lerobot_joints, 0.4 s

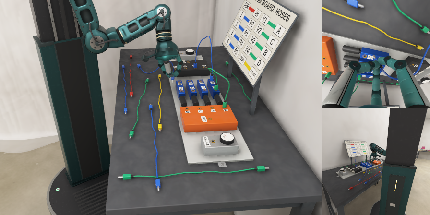R joints -73 6 108 -35 -112 -78, 226 326 107, -1 25 -97, -78 61 17, 2, tips 0 1 145, 11 7 152, -12 7 152. Torso joints 791. Base. Camera 1133 -269 647, -72 43 -54, 52 86 0
{"j1.pos": -73.1, "j2.pos": 5.9, "j3.pos": 107.7, "j4.pos": -34.6, "j5.pos": -112.4, "j6.pos": -77.9, "grip.pos": 1, "thumb_x.pos": 0.0, "thumb_y.pos": 0.8, "thumb_z.pos": 145.3, "index_x.pos": 11.3, "index_y.pos": 6.6, "index_z.pos": 151.6, "middle_x.pos": -12.0, "middle_y.pos": 6.9, "middle_z.pos": 152.0, "t1.pos": 791.1, "forward.pos": 0.0, "left.pos": 0.0, "turn_left.pos": 0.0}

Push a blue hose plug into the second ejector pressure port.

{"j1.pos": -65.1, "j2.pos": 21.3, "j3.pos": 84.8, "j4.pos": -10.9, "j5.pos": -106.5, "j6.pos": -62.7, "grip.pos": 13, "thumb_x.pos": 0.0, "thumb_y.pos": 10.8, "thumb_z.pos": 138.3, "index_x.pos": -18.2, "index_y.pos": -10.4, "index_z.pos": 128.1, "middle_x.pos": 18.5, "middle_y.pos": -11.1, "middle_z.pos": 128.0, "t1.pos": 791.1, "forward.pos": -0.1, "left.pos": 0.0, "turn_left.pos": 0.0}
